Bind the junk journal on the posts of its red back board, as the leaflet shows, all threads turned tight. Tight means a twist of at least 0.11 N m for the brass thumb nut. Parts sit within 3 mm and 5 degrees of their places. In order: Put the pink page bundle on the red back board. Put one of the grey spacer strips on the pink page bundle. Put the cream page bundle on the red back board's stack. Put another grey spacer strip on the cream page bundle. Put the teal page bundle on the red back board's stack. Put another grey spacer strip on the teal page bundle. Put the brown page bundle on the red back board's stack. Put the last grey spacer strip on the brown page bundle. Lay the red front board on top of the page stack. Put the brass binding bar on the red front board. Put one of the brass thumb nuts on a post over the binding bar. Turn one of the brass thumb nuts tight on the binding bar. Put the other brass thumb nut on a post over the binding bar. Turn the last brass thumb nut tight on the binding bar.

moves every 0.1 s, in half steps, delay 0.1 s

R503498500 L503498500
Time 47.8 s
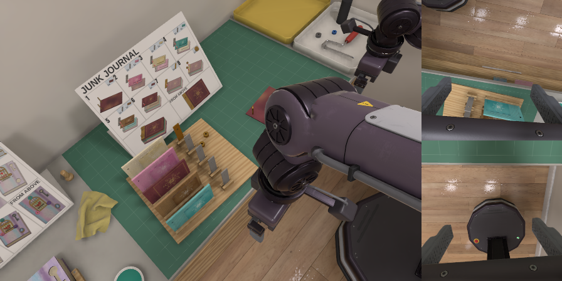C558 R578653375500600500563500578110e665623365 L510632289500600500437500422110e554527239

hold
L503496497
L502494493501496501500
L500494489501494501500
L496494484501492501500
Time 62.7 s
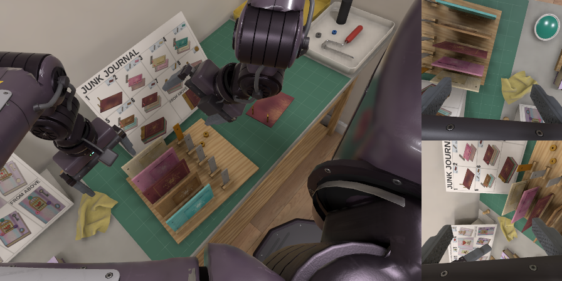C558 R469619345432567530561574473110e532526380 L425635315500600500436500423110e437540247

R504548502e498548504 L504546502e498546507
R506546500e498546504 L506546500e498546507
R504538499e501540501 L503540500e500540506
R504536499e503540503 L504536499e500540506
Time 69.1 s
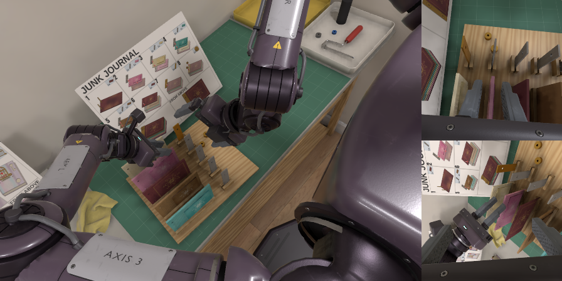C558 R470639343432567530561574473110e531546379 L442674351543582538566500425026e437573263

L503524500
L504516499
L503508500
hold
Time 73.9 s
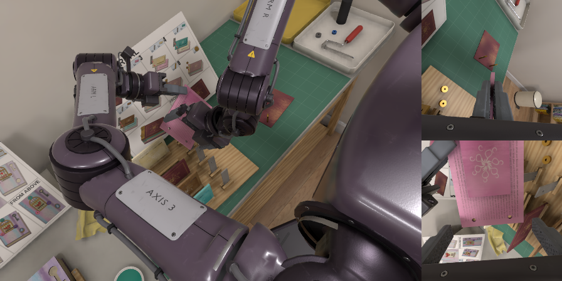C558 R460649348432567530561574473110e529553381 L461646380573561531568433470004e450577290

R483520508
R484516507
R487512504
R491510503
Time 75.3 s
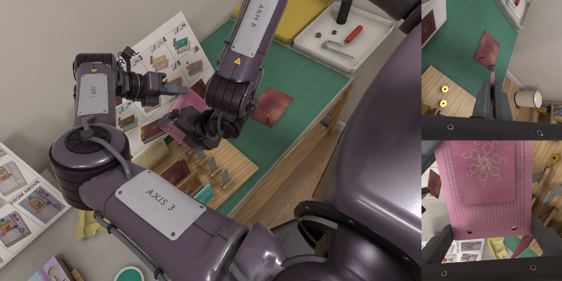C558 R454655350432567530562574473105e527556380 L460646380573561531568433470004e449577290

hold
L503500497497500500522
hold
L503498497500500500500
hold
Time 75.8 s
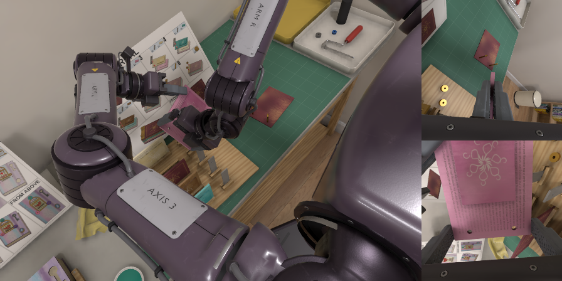C558 R454655350432567529561574472105e528556381 L460646380573561530568433471004e450577290

hold
L504498496
hold
hold
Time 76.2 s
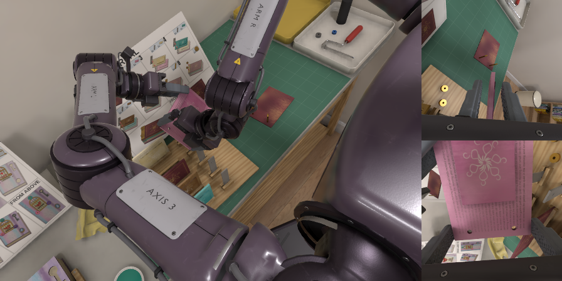C558 R454655350432567530561574473105e527556380 L460646380573561530568433471026e450576290

R504500499
R510500504500500497500
R519502512497502494500 L503498497
R543508528492504486500 L497492494
R565516546488508478500 L490486490
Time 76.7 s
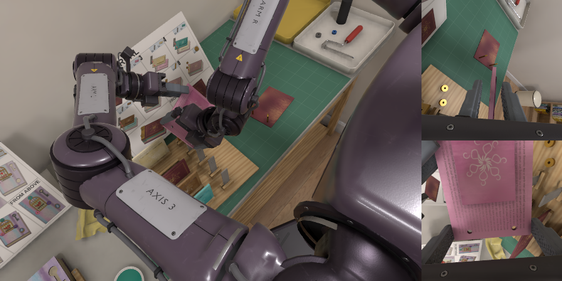C558 R459656353437572529565569470105e531555384 L460646379573561530568433471026e450576290

R579518557484510474500 L484482480503502503500
R588520560481510471500 L485486467506504506500
R590518560481510468500e590508560 L501504452511508512500
R590518560481512468500e595530559 L523522440517512517500
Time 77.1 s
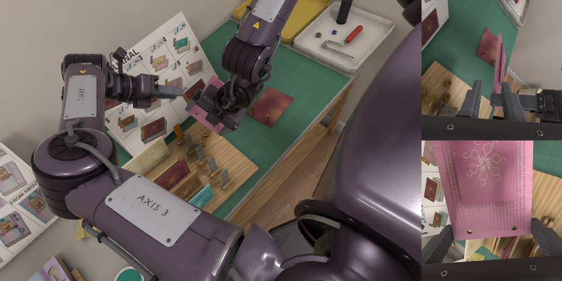C558 R477660367456587522575549456105e548554396 L457644373571563531570438465026e445573282

R590520563481512468500e589534548 L537532434519514520500
R589518562482510470500e583522535 L541536433521516522500
R590518560482510470500e574530526 L541538433519516523500
R589518562484512468500e562528519 L541538433518516522500
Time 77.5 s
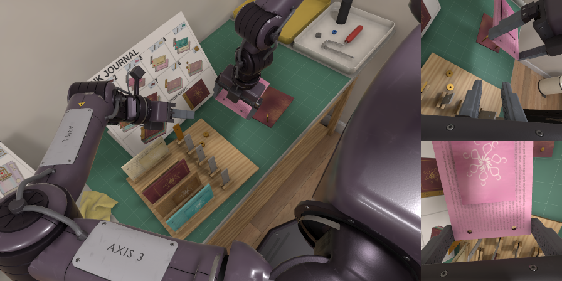C558 R497665381478597511580524444105e568560405 L465652359564570533574457449026e437574263

R583520559482510470500e551530513 L540538435519516520500
R574524551485508473500e532528508 L540538435521516522500
R553538535491506481500e513524505 L540540432521516522500
R531548518496504490500 L539538433521516522500
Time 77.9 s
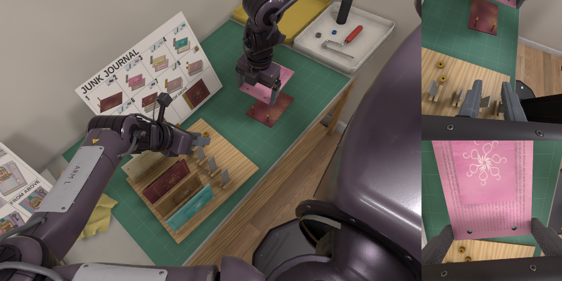C558 R513671392498600500578502438105e577566407 L474661345556574537572478435026e435575249

R513556505499502496500e489538503 L538536436519514520500
R503556500e484544501 L535532442518514519500
R501544499 L528524457514510515500
R500526500 L518516472508506509500
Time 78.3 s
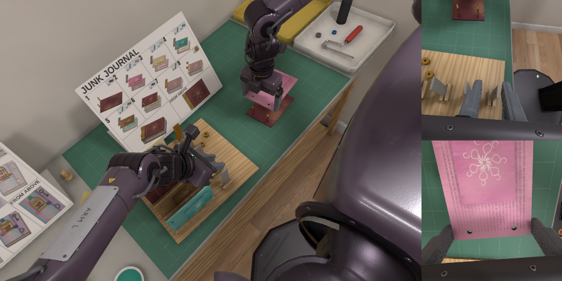C558 R514682393500600499578499437105e576572407 L481668334549576541568496427026e436577240

R501510499 L509508486
hold
L501498499
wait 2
R501498499
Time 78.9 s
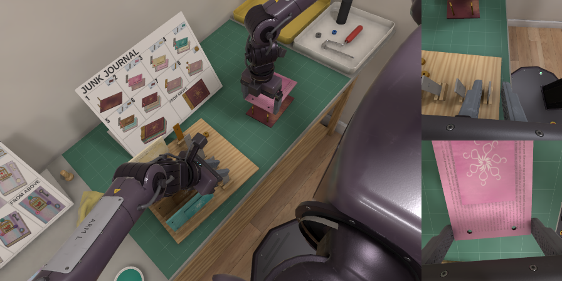C558 R514684393500600499578500437105e575574407 L483669331548577542567499425026e436578237

R499498499 L499498499
hold
L499500499
hold
hold
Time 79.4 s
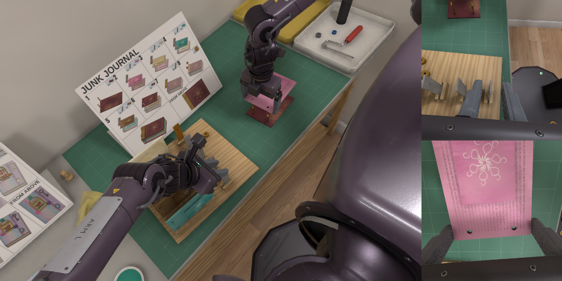C558 R514684393500600499578500437105e574574407 L482669331548577542567499425026e436578237

hold
R501504499 L501506499
R501512499 L501518499
R503522500501502499500 L501534499501502501500
R503528500 L501546499
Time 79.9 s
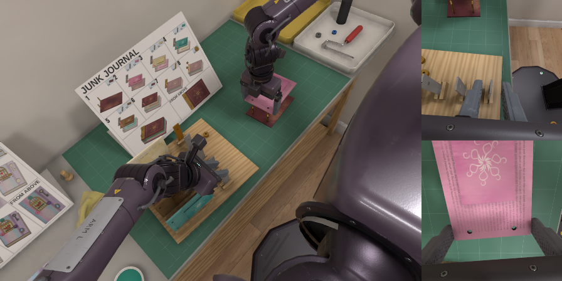C558 R514686393500600499578500437105e574575407 L482671331548577542567499425026e436579238

R503526500 L501546499e499516523
R501520499500500500500 L501538499
R503516497 L501524499
R503510497 L503514497
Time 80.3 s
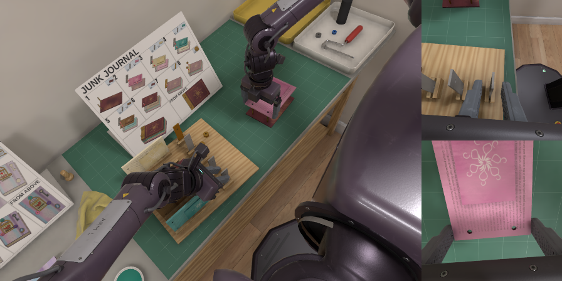C558 R514692393501600500577499436105e572578407 L482682332548577542566500425026e436583242

R501506499
R501504499
hold
hold
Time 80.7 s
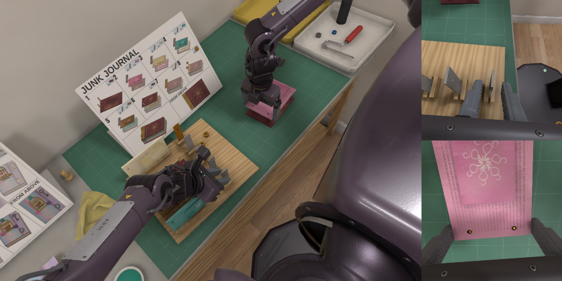C558 R514694393500600500577499436105e571579407 L482683331548577542566500425026e436584242

hold
R501504499 L500500497500500500474
R501512499
R501526499
R501534499
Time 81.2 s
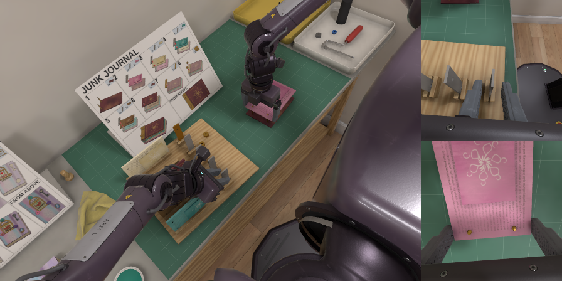C558 R514696393500600500577499436105e570581406 L482683331548577542566500425026e436584242

R501532499
R501526499
R501516499e496524496
R501506499500500500510e503520497 L501498499
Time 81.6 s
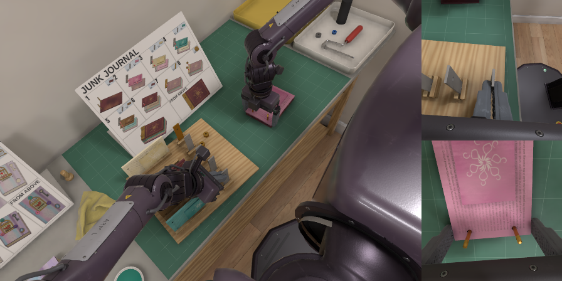C558 R514703393501600499577499436105e568584406 L482683331548577542566500425003e436584242

R504502499
hold
hold
R501500499 L501498499
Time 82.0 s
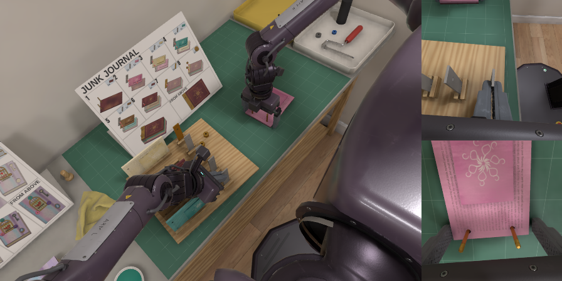C558 R514704393500600500577500436110e570586405 L482683331548577542566500425002e436584242

R501490499 L501490499
R501476499 L501478499
R499448499 L501456499
R500424497 L501436499
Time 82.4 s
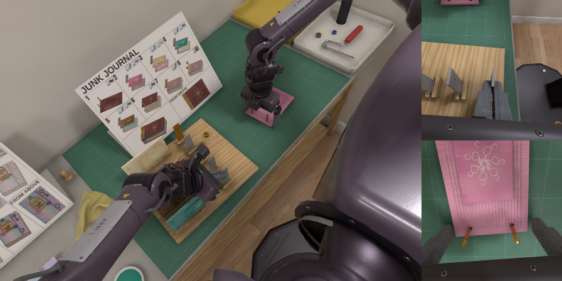C558 R514698393500600499577499436110e572583406 L482678331548577542566500425002e436581240

R493412487504498504500 L501418499
R482410475505496509500 L501408499
R466420458509494516500 L497410500499498499500
R451432442514492523500 L491420505494496494500
